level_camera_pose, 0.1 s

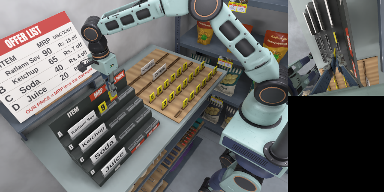R -193 584 629, 1 100 -1, -76 1 65, 4. Base. Camera 847, -7 70 71, 100 10 0
R452646407501600499424501565004 B500500500

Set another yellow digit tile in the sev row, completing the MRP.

R448647407500600499424500565000
